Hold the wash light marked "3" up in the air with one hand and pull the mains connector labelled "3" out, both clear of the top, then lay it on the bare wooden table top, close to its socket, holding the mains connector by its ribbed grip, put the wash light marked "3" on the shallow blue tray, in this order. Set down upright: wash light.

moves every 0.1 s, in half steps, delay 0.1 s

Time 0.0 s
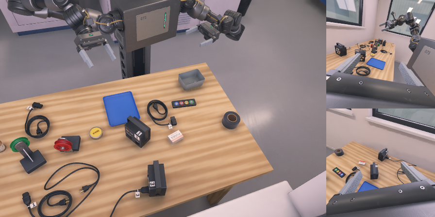C554 R450669430554550432439468428110e355647497 L551689503416507446446502584110e633728579

hold
B504500494
B515500479
R499500497 B526499463
B530499456
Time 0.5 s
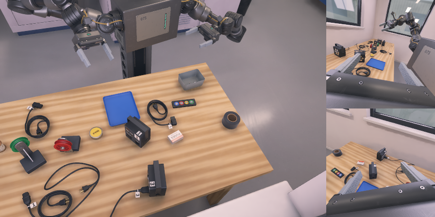C554 R443669427549549428433468433110e354647500 L549689492412507453453502588110e636728566

B525499463
B514500480
B504500494
R500494513 B501500500
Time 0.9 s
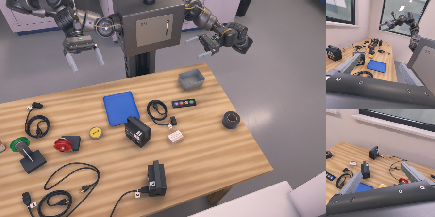C554 R437670424545550426430468436110e352647503 L547689483410507458458502591110e638728549

B502500498
B503500496
B504500494
R500500500 B505500493
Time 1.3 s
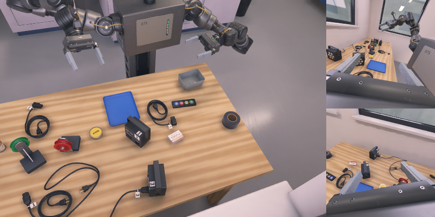C554 R436670423544550425429468437110e352647503 L546689481409507459459502591110e638728546

B506500491
B506500490
B507500489
B508500489
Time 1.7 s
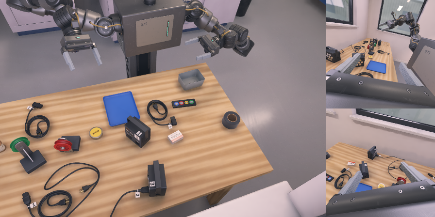C554 R434669423542550424428468439110e352647505 L545689478408507461461502592110e639728540

B509500488
B509500487
B509500486
B510500485
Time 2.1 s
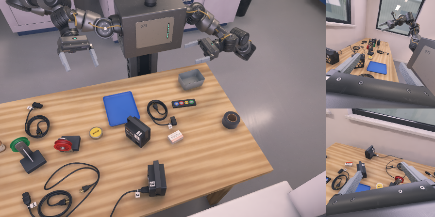C554 R430669421539550422425468442110e351647506 L543689471407507465465502594110e639728530

B511500485
B511500485
B511500484
B511500484
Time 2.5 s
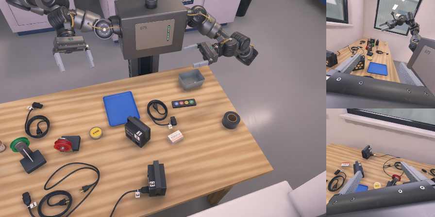C554 R425669419535550421422468446110e350647508 L541689464405507469469502595110e640728519

B511500484
B510500485
B510500485
B511500485
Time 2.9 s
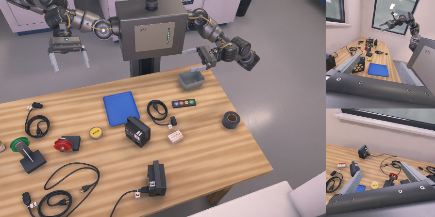C554 R420669418532550419420468449110e350647511 L538689458404507474474502596110e639728508

B511500485
B510500486
B509500487
B508500487
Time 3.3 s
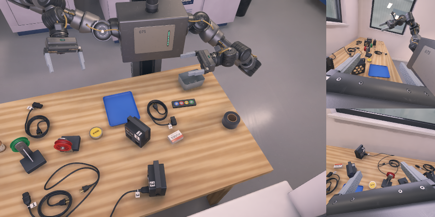C554 R416669417528550418418468453110e349647512 L535689452403507478478502597110e638728498

B508500488
B507500490
B507500491
B506500491
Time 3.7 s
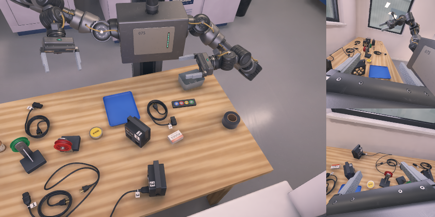C554 R413669417526550417417468455110e349647514 L533689448402507480480502598110e638728490

B505500492
B504500494
B503500496
B502500497
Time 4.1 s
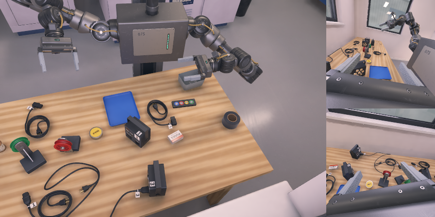C554 R411669417524550417416468456110e349647515 L532689446402507482482502598110e637728485

hold
hold
hold
hold
hold
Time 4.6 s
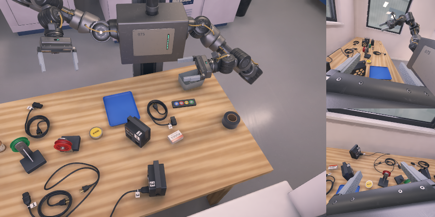C554 R411669417524550417416468457110e349647515 L532689445402507483483502598110e637728485

hold
hold
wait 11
R500506494501498498500 L493506483501498498500
R498512487500494494500 L485514463503494499500
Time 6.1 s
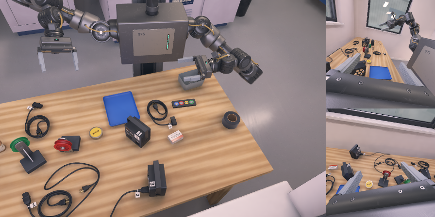C554 R411670417525550417416469456110e348648515 L531690445402507482482502598110e636728484

R495522477500492487500 L473524436505490498500
R491528470499488483500 L465532416506488496500
R490536461501486479500 L460536402508484494500
R491540457501484477500e469622443 L459538397509482492500
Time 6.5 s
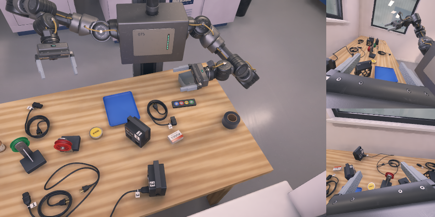C554 R409675411536546419416478450110e342664507 L525695429404510475475498597110e628730474

R497542454501482479500e483590463 L459540397509482492500
R500538456501482479500e494548487 L462538400509480492500
R501542454501482479500 L465540404511476491500
R504546451502480482500 L465540404514470490500
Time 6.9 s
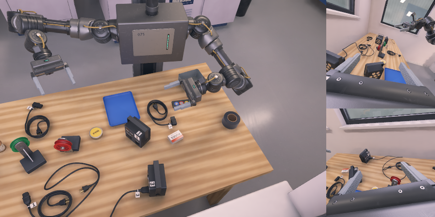C554 R409683401553540426421491439110e340677502 L517703408409518463462493592110e617730464

R512552445503480484500 L468538413515466488500
R523554440506480489500 L476534426515464488500
R535554440508480496500 L484532442517464487500
R544548445508480503500 L488528454517466487500
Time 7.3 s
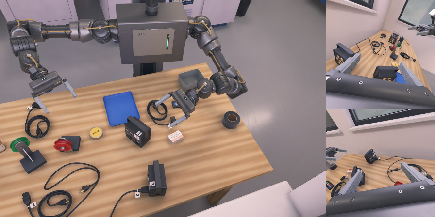C554 R413694389567539436431499428110e341688488 L512711393421530446441488580110e608728455

R552546448508482509500 L491524459517466489500
R555544449508482513500 L492524461517464489500
R559544450507482515500 L493524464517464487500
R559542452507484515500 L493522466515466486500
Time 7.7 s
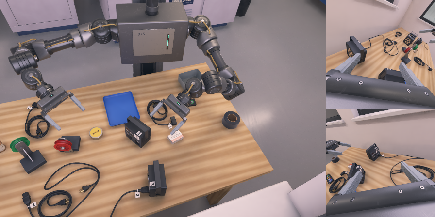C554 R426705378571548449443499418110e351700464 L509717384441545432421485559110e600721448

R559542452509484516500 L492522468515466488500
R559542452509484516500 L490522467517466489500e452434462
R560542453509482518500e563480420 L493524466517466487500e449418464
R560544453509482518500e560464430 L495522466517466487500e444416466
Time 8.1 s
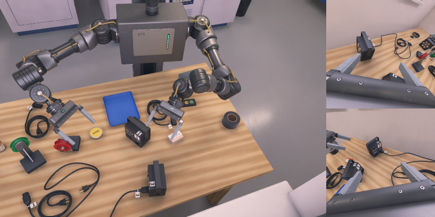C554 R438714368571559462454498411110e364699446 L508722377463557427408487537110e590708441

R556542454509484518500e562456435 L494522468517466487500e432420470
R556540454507484517500e568458437 L493522470517466487500e426422475
R556540454507484517500e576456437 L491522470517466487500e418424480
R557542452507484517500e589456437 L493524470517466487500e412430487
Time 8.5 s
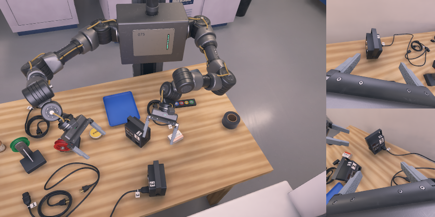C554 R448721360568568472464498407110e378690433 L507726371483567427402491515110e576693435

R551538456507486515500e591454444 L493522472515468488500e410438492
R545532460506488513500e588458454 L494520475515470488500e408448498
R536524470505492510500 L494514481511476491500e425460504
R524518479504494508500 L496508488508482494500
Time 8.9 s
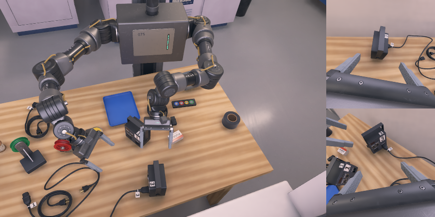C554 R458729351563576483473500404110e396682423 L505730365504575433400499492110e559682435

R514510490 L498504493505490498500
R506502496499498502500 L499502497503496499500
R500500500499500502500
hold
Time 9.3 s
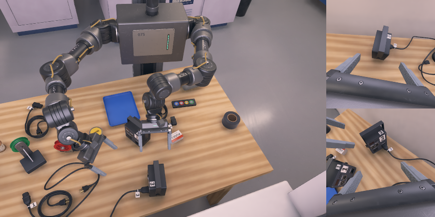C554 R459730350562577484475500403110e401681421 L505731364507576435401500489110e554681435

hold
L503512492500500500496e500494500
L503526480500500500493e497494501
L503542465e492512499
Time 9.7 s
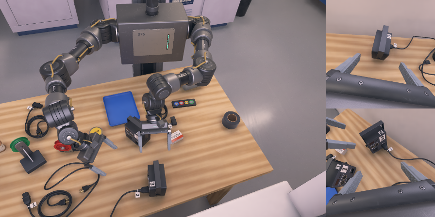C554 R459729350562577484474500403110e401681421 L505733363507576435401500489103e554680435

L505556455500500500496
L505566447
L507568443500500500496
L506558451
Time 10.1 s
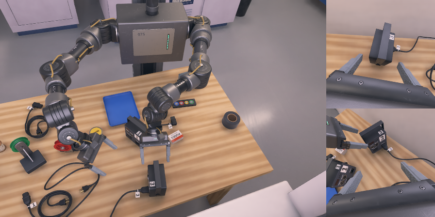C554 R459730350562577484474500403110e401681421 L507747351507576436401500489095e549687435

L505546461
L501532473
L503524480
L501512490
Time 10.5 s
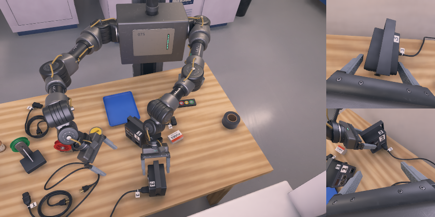C554 R459730350562577484474500403110e401681421 L507753346507576435401500489095e543692436

hold
hold
L500500500498500499460
L500500500500500500460
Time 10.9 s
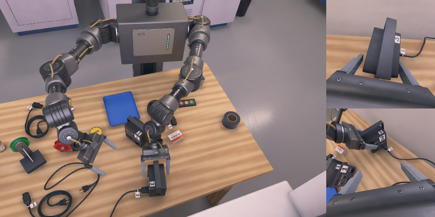C554 R459729350562577484474500403110e401681421 L507754345507575435401500489095e543692436

L500500500500500500460
L500498500500500500471
hold
hold
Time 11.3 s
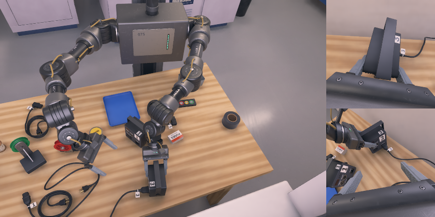C554 R459730350562577484474500403110e401681421 L507754345507576435401500489070e543692436

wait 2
R507502498500500500488 L500486500
R514504496500500500476 L499470502
R523506495 L499448504498508499500
R530506493500500500474 L497434508497516501500
R539508492 L497436514497526501500
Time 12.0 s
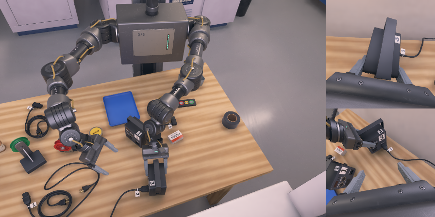C554 R463731348562577484474500403074e405681420 L507746346504576435400500494070e547687436

R544508490498500499488 L494450517497532501500
R541510491 L494462519497534501500
R535508491 L492466516497532501500
R525506494 L494472513498526499500
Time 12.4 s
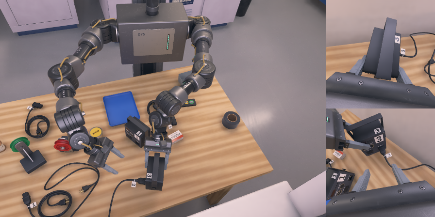C554 R471733347562576484474500403062e412682418 L506739349491576436401500514070e559683435

R518502496 L497480509498518499500
L498488506497510501500
hold
hold
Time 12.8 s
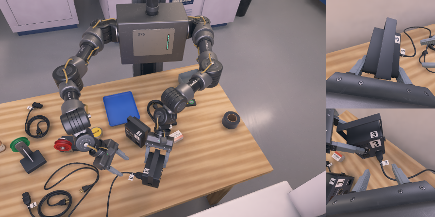C554 R474734346562576483474500403062e414682417 L505736350484576437403500525070e563682435

hold
R501498503
hold
L501492504
R503496503
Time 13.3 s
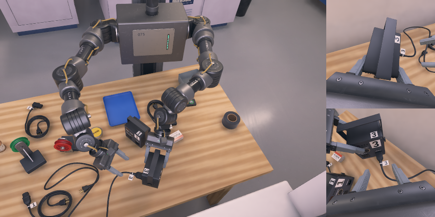C554 R474734346562576483474500403062e414682417 L505736350484576437403500525070e563682435

hold
hold
R499498502
hold
R501500503500500500494
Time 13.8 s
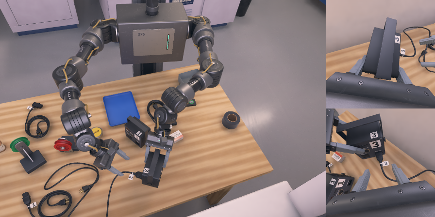C554 R474734346562576483474500403062e414682417 L505736350484576437403500525070e563681435

R515506499
R532516494499498502494
R553530488
R567540485499500502494
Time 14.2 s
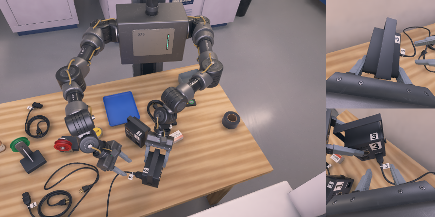C554 R480737344562577484475500403051e421683416 L505736351484576437403500525070e563681435

R561544487
R546540490500500500500 L499494502497502501500
R530530493
R518520496
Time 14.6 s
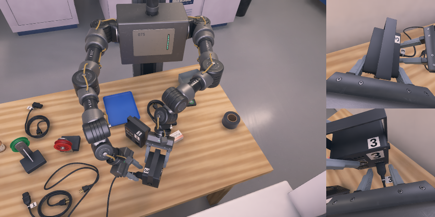C554 R491746342562577484475500403045e434687415 L505736350483576437403500525070e563681435

R509510499
hold
hold
R499498502500500500460
R499498502500500500460
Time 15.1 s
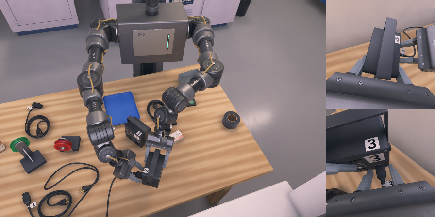C554 R491747342562577484475500403045e436688415 L505736350483576437403500525070e563681435

R502498501500500500460
R500498500500500500465
R501498503
hold
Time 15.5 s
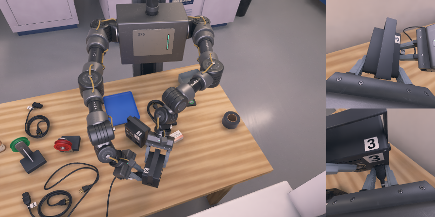C554 R491747341562577484475500403027e437688415 L505736350483576437403500525070e563681435

hold
hold
R494498504499502502500
R487498508501504504500
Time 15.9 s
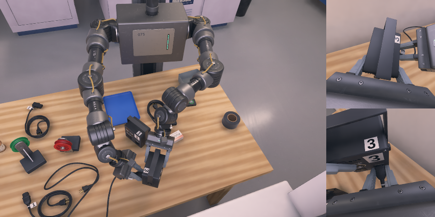C554 R491747342562577484475500403027e436688415 L505736351483576437403500526070e563681435

R480496510502506507500
R477496511502506507500
R475496512501506509500
R475496512503506510500
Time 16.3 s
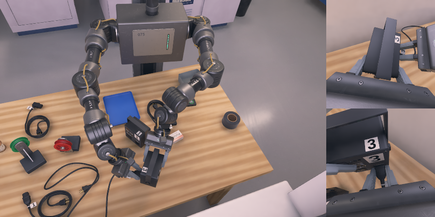C554 R489746343559579482472499404027e429688415 L503736351480576438404498529070e564682435

R470494513503506510500
R468494514503506510500
R465494516503506510500
R465494516503506510500
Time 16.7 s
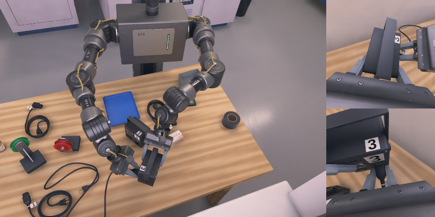C554 R486745345554582480467498405027e424687416 L501735352475576439405495532070e565682435

R473496512504504508500
hold
R499498502
hold
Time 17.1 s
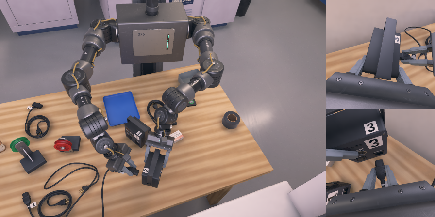C554 R482745346551584481466499406027e422686416 L505736350483576437403500526070e563681435

hold
hold
hold
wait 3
R500510500499498497500
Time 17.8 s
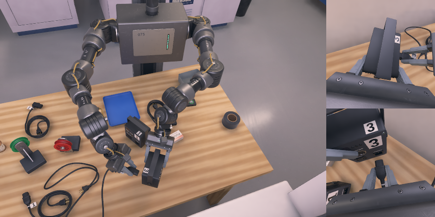C554 R482745346551584481466499406027e422686416 L505736350483576437403500526070e563682435

R501526498498496493500
R502548494498492489500
R503564491496490486500
R503574492496490488500
